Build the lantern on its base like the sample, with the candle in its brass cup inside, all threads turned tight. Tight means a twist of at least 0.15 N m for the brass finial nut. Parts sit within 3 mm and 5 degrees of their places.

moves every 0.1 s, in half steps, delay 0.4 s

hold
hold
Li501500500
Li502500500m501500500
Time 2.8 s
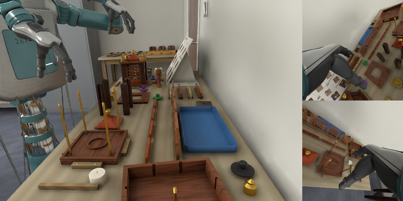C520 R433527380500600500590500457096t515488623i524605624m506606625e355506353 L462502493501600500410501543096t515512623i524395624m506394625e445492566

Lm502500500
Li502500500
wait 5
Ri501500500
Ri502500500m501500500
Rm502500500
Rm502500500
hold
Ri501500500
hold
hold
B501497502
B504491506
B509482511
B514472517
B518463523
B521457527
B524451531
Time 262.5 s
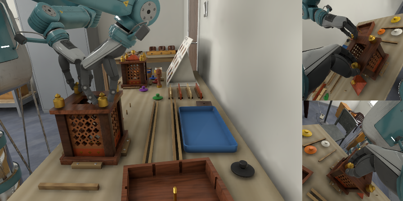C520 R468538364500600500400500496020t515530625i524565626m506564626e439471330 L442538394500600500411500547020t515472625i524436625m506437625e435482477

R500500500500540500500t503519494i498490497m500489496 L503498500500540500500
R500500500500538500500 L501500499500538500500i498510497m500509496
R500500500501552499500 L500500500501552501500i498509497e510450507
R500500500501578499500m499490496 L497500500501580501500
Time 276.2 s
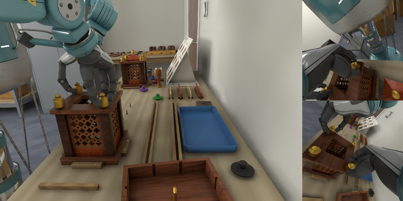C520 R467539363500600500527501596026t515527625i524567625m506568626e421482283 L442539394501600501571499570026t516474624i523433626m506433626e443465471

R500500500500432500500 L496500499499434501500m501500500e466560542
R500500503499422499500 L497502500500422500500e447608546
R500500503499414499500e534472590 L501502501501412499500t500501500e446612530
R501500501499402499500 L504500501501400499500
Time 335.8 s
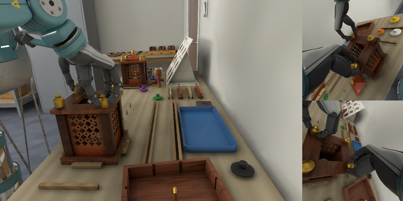C520 R467539364500600500566500575015t515532624i525563625m505562625e415491283 L442539394500600500412500547021t515471625i524435625m506435625e410509476

L501498501497614503500t502480494i499508497m499510496
L503498500497612503500i499509497m499510496
L503496500499614501500t501482494i499510497m499511496
Rt504530487 L501496499499616501500t500482494
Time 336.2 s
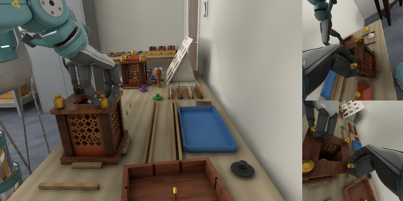C520 R467539364500600500566500575015t515532624i525563625m506562625e415491282 L442540394500600501456499590021t515472625i524437625m506435625e417497486

L500496497499618501500i498510497m500510496
L500496497499620501500
L500496497500620500500
L500494497500616500500
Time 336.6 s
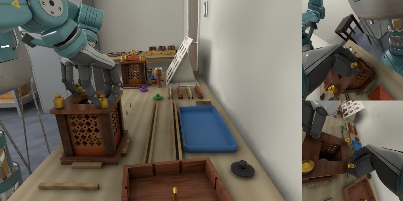C520 R467539364500600500566500575015t515532624i525563625m506562625e415491283 L442540394500600501535499594017t517469624i524437625m506437625e428488482

L499494499500604500500
L499494499500586500500e525472431
L500496500501552499500
L500496500503522500500
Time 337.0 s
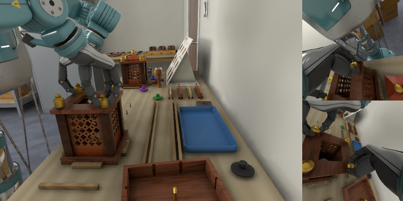C520 R467539364500600500566500575015t515532624i525563625m506562625e415491283 L442540394500600500593500537017t517469624i524437625m506437625e438486464

Lt498482494
Lt498487496i499507498m500507497
Lt498488496
L500494500500498500500t499493498i499504499m500504498
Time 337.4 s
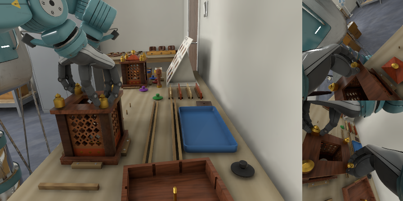C520 R467539364500600500566500575015t515532624i525563625m506562625e415491283 L442540394500600499598500479017t517469624i524437625m506437625e443482450

L500494500500494500500t500499500i500501500m500501500
Rt503530487m500488495 L500494500500486500500t501500500i500499500m500499500
L500498500500474500500t501501500i500499500m500499500
L500502500500452500500t501502500i500498500m500498500
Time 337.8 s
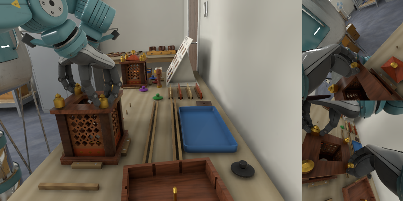C520 R467539364500600500566500575015t515532624i525563625m506562625e415491283 L442540394500600500597500476017t516469624i524437625m506437625e443482449

L499502501500418500500t500503500i500498500m500498500e484510566
L500502503500394500500t500503500i499497500
L500502503500384500500i499498500m500498500
L499502501500382500500i500499500
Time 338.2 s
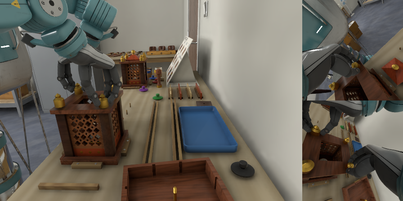C520 R467539364500600500566500575015t515532624i525563625m506562625e415491283 L442539394500600500599500487021t516470625i524435626m506435626e443482451

L499502501500382500500t499501500
L499500501500384500500
L497500500500388500500
L497500500499390499500e433546543
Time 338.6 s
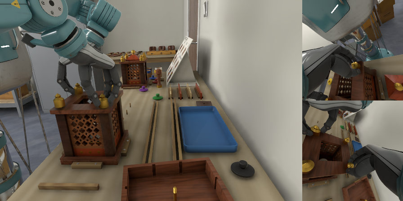C520 R467539364500600500566500575015t515532624i525563625m506562625e415491283 L442539394500600500585500552026t516474625i524432626m506433626e438485468

L497502500500388500500e428568520
L499502501500386500500
L500500500500384500500
L501500499500388500500
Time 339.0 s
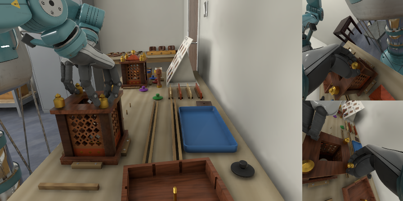C520 R467539364500600500566500575015t515532624i525563625m506562625e415491283 L442539394500600501519499598027t515474625i524432626m506432626e427487484

L501500499501400499500
L500500500501424499500
L497500500501458499500
hold
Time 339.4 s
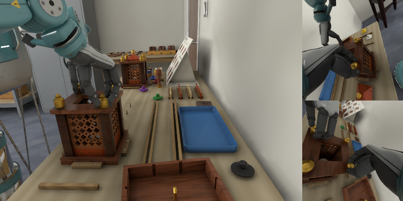C520 R467539364500600500566500575015t515532624i525563625m506562625e415491283 L442539394499600500443499582027t515474625i524432626m506432626e414501485

hold
L500502500501504501500t500498500i500502500m501502500
L500500500500510500500t500494500i500506500m501506500
L501500501500522500500
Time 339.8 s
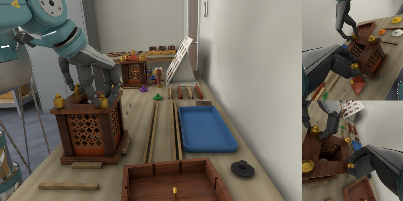C520 R467539364500600500566500575015t515532624i525563625m506562625e415491283 L442539394500600499409500541027t515474625i524432626m506432626e409511474

L500502500500536500500t500495500i500506500m500506500
L501502501500568500500t500494498i499502499m499503498
L500502503500600500500t500486496i499505498m499506497
L500502503499614501500t501482493i498506497m499508495
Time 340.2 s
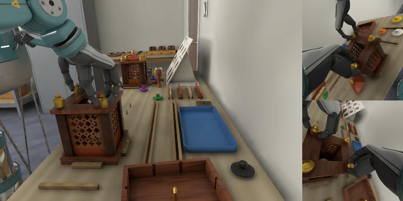C520 R467539364500600500566500575015t515532624i525563625m506562625e415491283 L442539394500600500410500543024t515473625i524434626m507434626e409511474

L501500501499616501500t500482494i499507497
L504498501499614501500m500509496
Rt502530487i497485495 L504496501499614501500i499508498
L504496499499614501500
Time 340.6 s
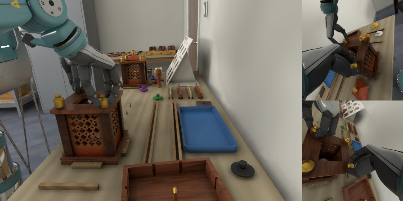C520 R467539364500600500566500575015t515532624i525563625m506562625e415491283 L441539394500600501438500579018t516470624i524438625m506437626e413502484

L503496497497616500500t499484495
L503496497497618500500
L503496497499620501500
L501496496500620500500
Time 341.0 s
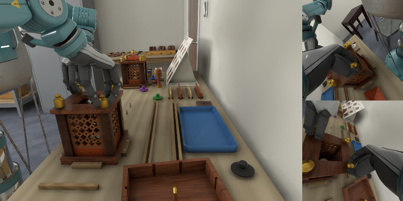C520 R467539364500600500566500575015t515532624i525563625m506562625e415491283 L442540394500600501515499599017t517469624i524438625m506437625e425490485

L500496497500618500500t496484494
L500496497500604500500
L500496497501586501500e525474428
L500500500500478500500
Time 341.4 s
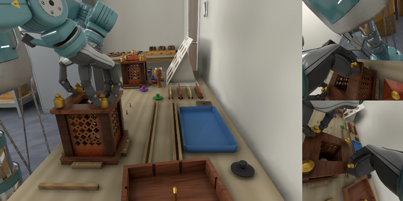C520 R467539364500600500566500575015t514532624i525563625m506562625e415491283 L442540394500600500583500556017t518469624i524437625m506437625e436487469

Lt493484495m500508497
hold
hold
Lt499485495i498508497m500511496
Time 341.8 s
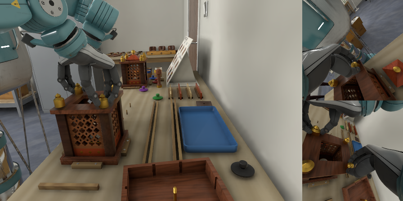C520 R467539364500600500566500575015t514532624i525563625m506562625e415491283 L442540394500600499599500487016t519468624i524437626m506438625e442484452

Rt502520493i498490497m500492497 Lt499490497i499505498m500507497
R500498500500496500500t500505499i499498500m500498500 L500498500500496500500t500498499i500501499m500502499
R500498500500490500500t500499500i500501500m500501500 L500498497500488500500t500501500i500499500m500499500
R500500500500486500500t500499500i500501500m500501500 L500496497503476500500t500501500i500499500m500499500
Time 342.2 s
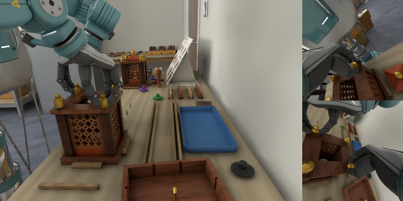C520 R467539364500600500566500575015t514532624i525563625m506562625e415491283 L442540394500600499599500510017t514468624i524438625m506436626e441485457

R500500500500486500500t500499499i500502499m500502499 L501496499503466500500t500502500i500498500m500498500
R500500500500484500500t500498500i500502500m500502500 L500498500503456500500t500502500i500498500m500497500
R500500500500484500500t500495500i500504500m500505500 L500500500500452500500t500503500i499498500
R500502500500484500500 L500500500500458500500t500502500
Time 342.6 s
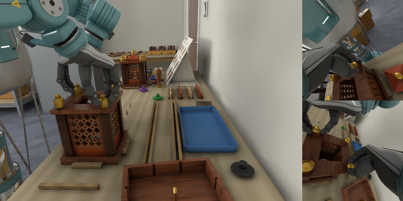C520 R467539364500600501564500577018t514530625i524564626m506563626e415491282 L442540394500600499599500514019t515470624i525436625m506435626e441485458

R500502500500486500500t501498500i499501500m500502500 L499500501500468500500i500498500
R501500499 L500500500500482500500i500499500
Lt500501500
Lm500501499
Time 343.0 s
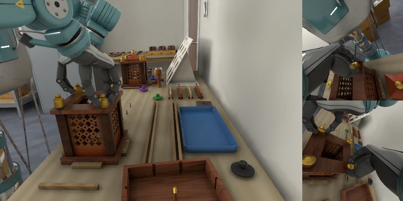C520 R467539364500600501555499584024t514528624i525567625m506566625e416490282 L442539394500600501591500542024t515472624i525434625m506432626e438486464

hold
Rt500502500i500499500m501499500 Lt501501501i500501500m500502500
Rt500507500i500493500m501493500 Lt501495501i500507500m500507500
R497498500t500509500i500492500m500491500 L500498500t501492500i500509500m500508500
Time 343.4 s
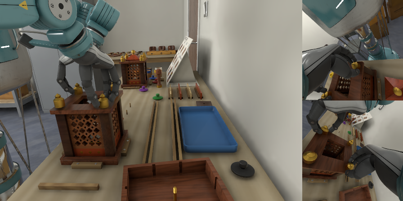C520 R467539364500600501549499587028t515526624i524568625m506569625e417489282 L442539394500600501584500555026t514473624i524432625m506431626e437487468

Rt501509498i500495499m500496499 L500500500t501491498i499505499m500504499
Rt502518494i498492497m499493496 L499504501t502483494i498508497m500507496
R500502500t504528488i498487494m499488493 Lt503473488i497513494m499512493
Ri498486494m499487493 Lt503473489
Rt503528488i498484494m499485493 Lt503472489i498515495m500513495
